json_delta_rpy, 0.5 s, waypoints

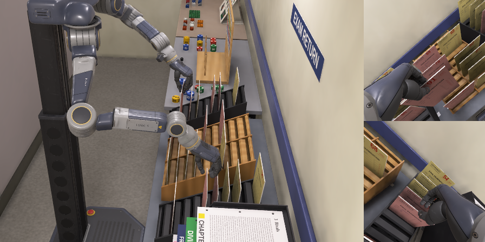R 528 -375 1031, 0 0 -100, 99 11 0, 13, tips 15 33 124, 21 61 125, 4 61 125, -13 62 122, -28 63 109. L 416 160 1067, -1 -8 -100, -98 18 -1, 0, tips 15 -39 125, 21 -53 126, 4 -52 124, -12 -49 122, -27 -49 109. Base. Camera 471 -1627 2014, -3 85 -53, 100 5 3

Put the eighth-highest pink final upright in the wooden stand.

{"right": {"position": {"x": 0.5, "y": -8.3, "z": -13.9}, "rotation": {"roll": 0.1, "pitch": 0.0, "yaw": -0.5}, "thumb": {"thumb_x": 0.0, "thumb_y": -0.1, "thumb_z": 0.0}, "index": {"index_x": 0.0, "index_y": -0.1, "index_z": 0.0}, "middle": {"middle_x": 0.0, "middle_y": 0.1, "middle_z": 0.0}, "ring": {"ring_x": 0.0, "ring_y": 0.7, "ring_z": 0.0}, "little": {"little_x": 0.1, "little_y": -0.6, "little_z": 0.0}}, "left": {"position": {"x": 0.0, "y": -49.5, "z": -38.6}, "rotation": {"roll": -1.9, "pitch": -0.1, "yaw": 0.0}, "thumb": {"thumb_x": 0.3, "thumb_y": -10.7, "thumb_z": -3.4}, "index": {"index_x": -0.5, "index_y": 8.5, "index_z": -3.1}, "middle": {"middle_x": 0.5, "middle_y": 1.1, "middle_z": -0.4}, "ring": {"ring_x": 0.3, "ring_y": 1.4, "ring_z": -0.6}, "little": {"little_x": 0.3, "little_y": -0.7, "little_z": -0.1}}, "base": {"forward": 0.1, "left": 0.0, "turn_left": 0.0}}
